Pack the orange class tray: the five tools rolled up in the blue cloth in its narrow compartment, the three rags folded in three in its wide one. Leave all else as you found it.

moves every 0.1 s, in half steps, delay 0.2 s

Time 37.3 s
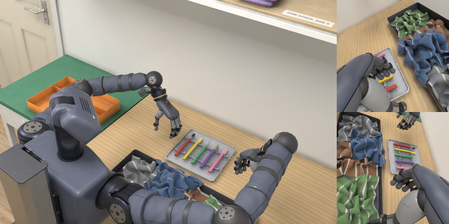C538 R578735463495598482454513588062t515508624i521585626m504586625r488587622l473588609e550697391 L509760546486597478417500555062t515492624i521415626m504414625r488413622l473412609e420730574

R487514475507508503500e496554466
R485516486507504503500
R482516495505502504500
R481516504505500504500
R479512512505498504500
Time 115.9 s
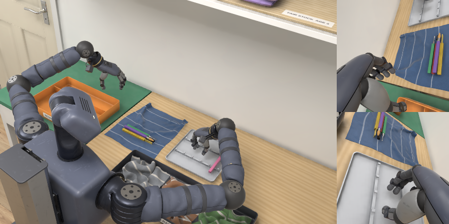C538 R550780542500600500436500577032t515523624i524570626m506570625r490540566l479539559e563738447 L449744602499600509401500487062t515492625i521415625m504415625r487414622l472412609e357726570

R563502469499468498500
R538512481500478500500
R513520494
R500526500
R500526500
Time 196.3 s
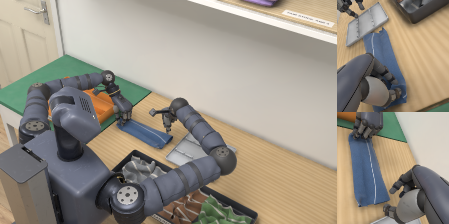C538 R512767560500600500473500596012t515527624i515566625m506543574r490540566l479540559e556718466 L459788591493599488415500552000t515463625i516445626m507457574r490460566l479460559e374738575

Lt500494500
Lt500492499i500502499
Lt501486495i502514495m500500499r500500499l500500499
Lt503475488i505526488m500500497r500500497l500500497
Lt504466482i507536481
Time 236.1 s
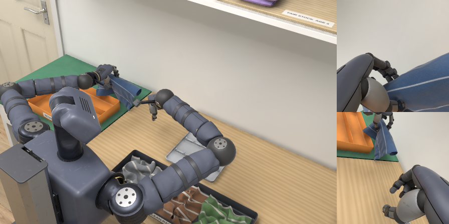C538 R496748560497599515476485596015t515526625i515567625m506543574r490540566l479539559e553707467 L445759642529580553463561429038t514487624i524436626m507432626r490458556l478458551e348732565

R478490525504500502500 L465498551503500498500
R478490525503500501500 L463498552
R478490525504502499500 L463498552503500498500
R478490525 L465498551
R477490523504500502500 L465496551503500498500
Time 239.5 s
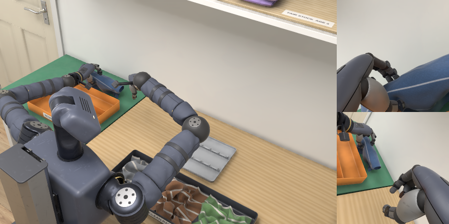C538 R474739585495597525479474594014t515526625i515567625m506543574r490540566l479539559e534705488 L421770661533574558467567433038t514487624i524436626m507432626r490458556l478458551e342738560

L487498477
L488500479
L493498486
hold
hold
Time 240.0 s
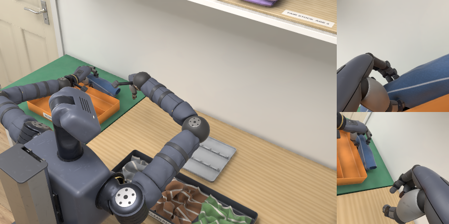C538 R474739585495597525479474594014t515526625i515567625m506543574r490540566l479539559e534705488 L417770655533574558467567433038t514487624i524436626m507432626r490458556l478458551e337736555

hold
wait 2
L494500492498500501500
L488500486497500502500
L487500485497500502500
L487500485497500502500
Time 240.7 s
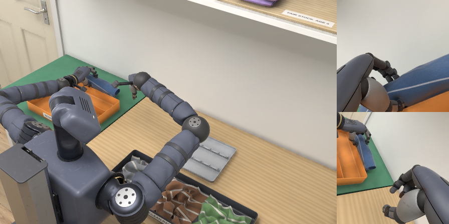C538 R474739585495597525479474594014t515526625i515567625m506543574r490540566l479539559e534705488 L416770654532575558466566433038t514487624i524436626m507432626r490458556l478458551e336735555

L487500485497500502500
L489500483495500503500
L489500483
L487500485497500502500
L488502486492500506500
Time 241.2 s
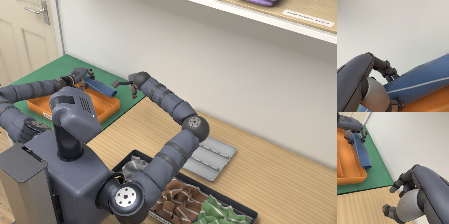C538 R474739585495597525479474594014t515526625i515567625m506543574r490540566l479539559e534705488 L413771650530578555465563431038t514487624i524436626m507432626r490458556l478458551e333732552

L491502487488500508500
L492502488488500508500
L492504488488502508500
L492504488488500508500
L492504488488500508500
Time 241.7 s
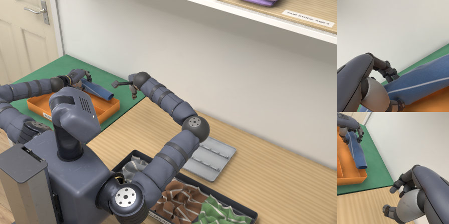C538 R474739585495597525479474594014t515526625i515567625m506543574r490540566l479539559e534705488 L410772646526583549462556426038t514487624i524436626m507432626r490458556l478458551e331729549

L492504488490500507500
L492504491488500508500
L495508493487500509500
L501512497487500509500
L501512502487500509500
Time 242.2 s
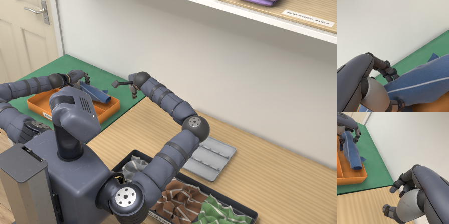C538 R474739585495597525479474594014t515526625i515567625m506543574r490540566l479539559e534705488 L407773643520589540458545421038t514487624i524436626m507432626r490458556l478458551e331729549

L501512502487500509500t502483496i498509497m499509497
L501514502487500509500i499505500m500505500
L500514500487500509500t500495499i499505500m500504500
L502512499490500507500t498507504i502496503m501498504r500502510l501503509
Lt498506504i502498502m501498504
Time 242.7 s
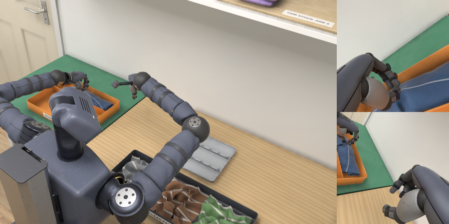C538 R474739585495597525479474594014t515526625i515567625m506543574r490540566l479539559e534705488 L407777642512595528455531416000t517462620i522450622m506447621r490458556l478458551e333731552

Lt499503503i502499502m500499503
Lt500497501m500503501l500500502
Lt500498500i500499500m500499500
L498488501t500508500i501485500m500486500
L496474501t500517500i501480500m500478500
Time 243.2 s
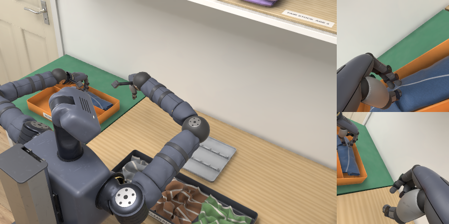C538 R474739585495597525479474594014t515526625i515567625m506543574r490540566l479539559e534705488 L407779642509597524454525415004t515466624i524449626m506447625r490460566l479461560e335732553

L494464502i500483500m500481500
L494462502i499487500
L487470509498510501500
L478480517497522502500
L471484522496528505500
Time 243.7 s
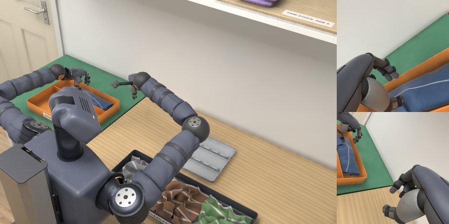C538 R474739585495597525479474594014t515526625i515567625m506543574r490540566l479539559e534705488 L406772642509597524454526415038t515480624i524429625m506426625r490460566l478461560e334731553

L471486522496530505500
L473486521498530504500
L473484521498530504500
L473484521498532504500
L473486521498532504500
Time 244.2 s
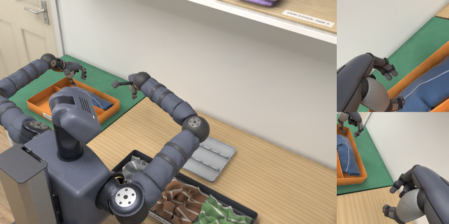C538 R474739585495597525479474594014t515526625i515567625m506543574r490540566l479539559e534705488 L399767648511598518434521428042t515482624i524425625m506425625r490460566l478461560e336732555

L473486524496530505500
L473486524496530505500
L473486521496530505500
L471486522498530504500
L474488523498528504500
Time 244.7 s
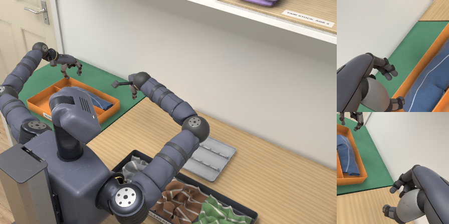C538 R474739585495597525479474594014t515526625i515567625m506543574r490540566l479539559e534705488 L391763654512599511415516449042t515482624i524425625m506425625r490460566l478461560e347735563

L480490516498522504500
L488494508498514504500
L496496501e560452517
Le523480506
hold
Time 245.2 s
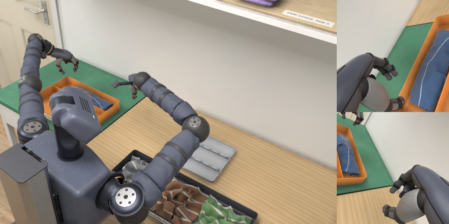C538 R474739585495597525479474594014t515526625i515567625m506543574r490540566l479539559e534705488 L386761658513599506406514469042t515482624i524425625m506425625r490460566l478461560e370725575

L496502501
hold
hold
R504500492t500498500i499502500 L505500494500502500500t500496500i500504500m500503500
R510500486497500499500 L509496482499502503500t500495500i500505500m500505500
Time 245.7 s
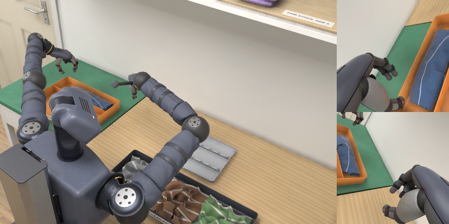C538 R474739585495597525479474594014t515526625i515567625m506543574r490540566l479539559e534705488 L385761658512599506406513470042t515482624i524425625m506425625r490460566l478461560e372723575

R512500482i500502500 L511492473t500496500i500502500m500502500
R510500483497498499500 L511490470t501488498i499506499m500506499r500500498l500500498e444536478
R510500483 L514492474500502500500t500498500i500502500m500502500r501500500l501500500e465522485
R514502485497500499500 L515494475498502501500t500492499i499506499m500505499r500500498l501500499
R513502484497500499500 L512494475498502501500t499505501i500499500m500499500r500500501l500500501
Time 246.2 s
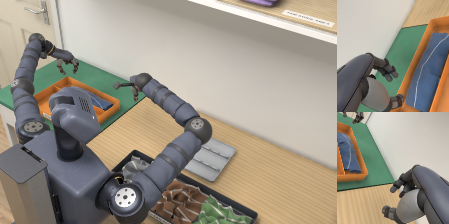C538 R476740581495597524478476594017t515524625i515569626m506543574r490540566l479539559e537705486 L388759653510599506405511470032t515476624i524429625m506429625r490460566l478461559e359731571

R518502470496498498500 L518490459499502503500
R532502454493498497500 L532484434498504504500m500498501l500500501
R540502441492498498500 L543478415496504505500
R543502439490498500500e538494450 L546478408496504505500
R543504439489496498500 L547478410496506505500
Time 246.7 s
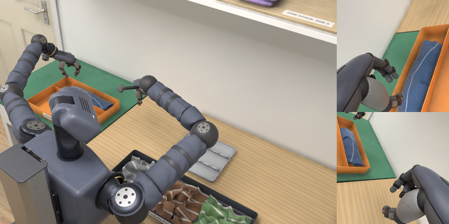C538 R481740574496598520477480595018t515524625i515570626m506543574r490540566l479539559e542705480 L393757643507600504404508473030t515476624i523431625m506430625r490460566l478461559e348734564

R541504440491496497500 L546480411496506505500
R543504442491498497500 L545480413496506505500
R543504442491498497500 L544480412496506505500
R539504444492496498500 L549484416498504504500
R534506447e525504449 L558492422498504501500
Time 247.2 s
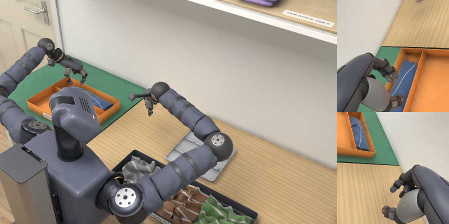C538 R493741557498599512474488596018t515524625i515570626m506543574r490540566l479539559e552705467 L405752618502600501403502477031t515477624i523430625m506430625r490460566l479461560e337730555

R531508450497498499500e523504448 L564498427498506501500
R531508450497498499500e521508449 L564500427498506501500
R531508450496496501500e518510452 L564500427499506498500
R531508450 L564500427499506498500
R528508449496498498500 L564500427500506500500
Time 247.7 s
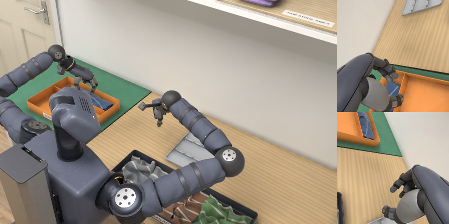C538 R503743543498600508472492596018t515524625i515570626m506543574r490540566l479539559e559707452 L421750597499600500402499481031t515477624i523430625m506430625r490460566l479461560e336729554

R529506451496498498500 L564500427500504500500
R529506451497498499500 L564500427499504498500e538508530
R531508450497496499500 L564500427499506498500e541508532
R531508450 L563500425500506500500
R531508450497498499500 L563500425500506500500
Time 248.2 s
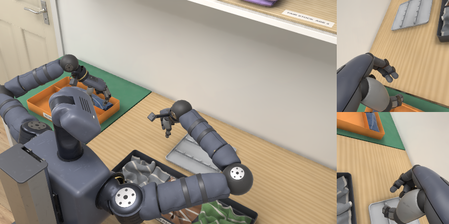C538 R511745529499600505469495595018t515524625i515570626m506543574r490540566l479539559e563710438 L438750577500600500401500486031t515477624i523430625m506430625r490460566l479461560e343732561

R531508450496498498500 L564500427
R529506451496496498500 L564500427500504500500
R529506451 L564500427500506500500
R531508450497498499500 L564500427500506500500
R531508450497498499500 L564500427500506500500e594496528
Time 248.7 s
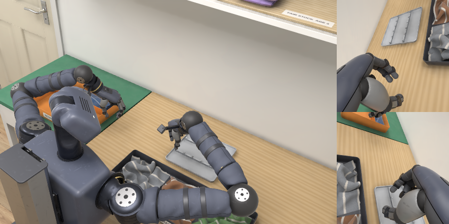C538 R519747515500600502467498594018t515524625i515570626m506543574r490540566l479539559e565715422 L456750557500600501400500491031t515477624i523430625m506430625r490460566l479461560e361735571

R531506450497498499500 L563502425e597488521
R523504463497498499500 L546500444500504500500e578492512
hold
L502500499
hold
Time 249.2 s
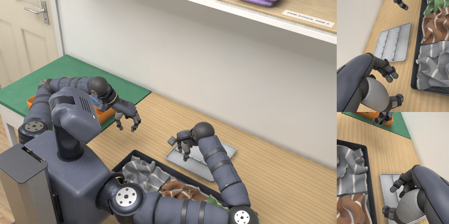C538 R527749502500600501465499594018t515524625i515570626m506543574r490540566l479539559e563719407 L472750538499600501400499496031t515477624i523430625m506430625r490460566l479461560e387734578

hold
hold
R502500499 L502500499
R502500499 L502500499
hold
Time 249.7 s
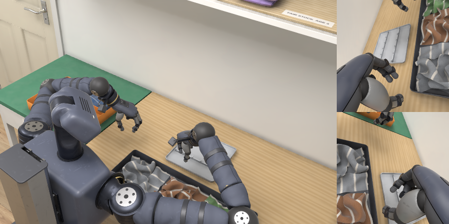C538 R527749502500600500465500594018t515524625i515570626m506543574r490540566l479539559e563719407 L473750538500600501400500496031t515477624i523430625m506430625r490460566l479461560e387734578

hold
hold
Lt500501500i500497501m500501499
Lt500509502i499488503m499511492
Lt500522502i496479502m499524475
Lt501528500i494471499m499523461
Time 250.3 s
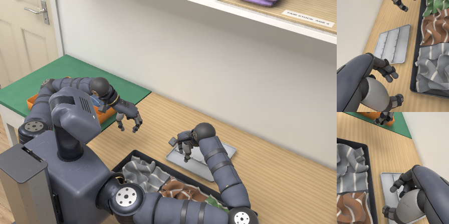C538 R528749502500600500465500594018t515524625i515570626m506543574r490540566l479539559e563719407 L473750538500600501400500496032t515477624i523430625m506430625r490460566l479461560e388734578

Lt500527497i493476496m501513461
Li495485496m501504477
Lm501502491
Lt500503499m500501495
hold
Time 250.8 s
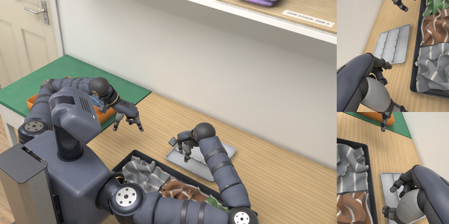C538 R528749502500600500465500594018t515524625i515570626m506543574r490540566l479539559e563719407 L473750538500600501400500496068t515509624i516398625m506456580r490460566l479461560e388734578

hold
hold
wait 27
R486514505505490494500t500499500 L505510497506510498500t500495501i500502500
R475528510511480485500t500497500i499503500 L509522496514520495500t500485501i500510501
R471534515514476481500i500503500 L512526497520522494500t500484501i500512501
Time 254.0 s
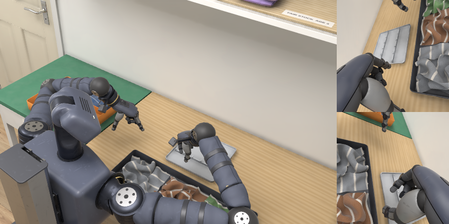C538 R528749502500600500465500594018t515524625i515570626m506543574r490540566l479539559e563719407 L473750538500600501400500496071t515512623i515396624m506457575r490460566l479461560e388734578

R471532515515476483500 L512526497520522494500t500486501i500509500
R472534512513478484500e502504511 L511526495518524495500t500487500i500509499
R473534514513478484500e504502509 L511528495518524495500t500487500i500510500
R473532514515476483500 L509528496520522494500t500488500i500511500
R473534514515476483500 L511526498520522494500t500489500i500512500
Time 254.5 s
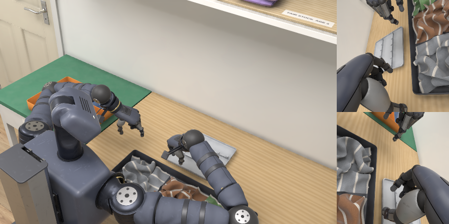C538 R521758506514598513446497584022t514521625i515572626m506543574r490540566l479539559e564721410 L476756537506598516401503517045t515493625i515410626m506457575r490460566l479461560e389738578

R472534512513478484500 L512526497518524495500t500497500i500508500
R472534512513478484500 L511526495518524495500t501494499i501508499m500500498r500500499l500500499
R475534513515476483500 L509528496520522494500t501500500i500503500m500500499r500500501l501500500
R475534513515476483500 L511528498520522494500t500495499i500507499r500501500
R475532513513478484500 L511528498518524495500t501485497i501517496m500500498r500500498l500499498
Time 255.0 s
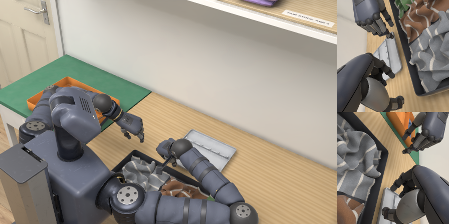C538 R514767510525592530429497570022t515521625i515573626m506543574r490540566l479539559e565724414 L480764537516594531408503538024t515480624i515426625m506457574r490460566l479461560e389743577

R475534513511480485500 L511526498517522496500t500497500i500503500m500500501r500500499l499500500
R484534509508486490500 L506514498511514498500t499503501i499496501r500500501l500500501
R496530505 L502504499503504498500t499508502l500500501
R504530502 Lr500500501
R504530502
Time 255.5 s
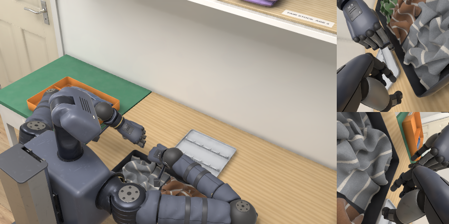C538 R508776514530584545416501555022t515521625i515573626m506543574r490540566l479539559e566729420 L483770537527587542417499555013t515473624i516433625m506457574r490460565l478461559e388746576

R503530505
R503530505
R502532503
R502530503
R502520503e501504502
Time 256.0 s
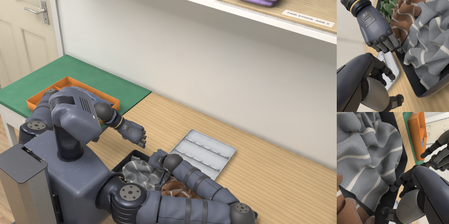C538 R509784515530584545416501555022t515521625i515573626m506543574r490540566l479539559e566733421 L483770536527587542417500555020t515477625i515429625m506457574r490460566l478461559e388746576

R501512502
R500508500
R500510500
R501510502
R500508500
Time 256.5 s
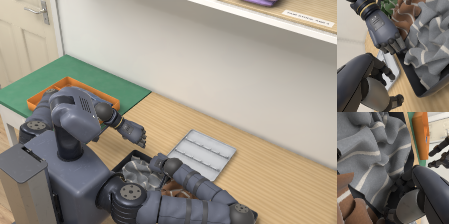C538 R509789516530584545416501555022t515521625i515573626m506543574r490540566l479539559e566735421 L483770536527587542417500555020t515477625i515429625m506457574r490460566l478461559e388746576

R500504500
R500504500500500500500i500501500
hold
hold
Rt501499500
Ri500502500
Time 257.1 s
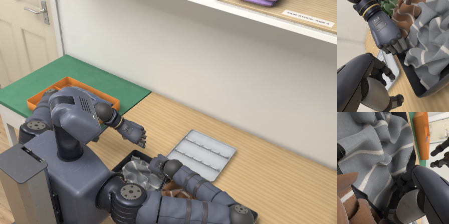C538 R509791516530584546416500555022t514521625i515572625m506543574r490540566l479539559e565736421 L482770536527587542417500555020t515477625i515429625m506457574r490460566l478461559e388746576

L498500501
L499500503
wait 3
Rt501505500i500497501
hold
Ri500496500
Rt500505500i500493500
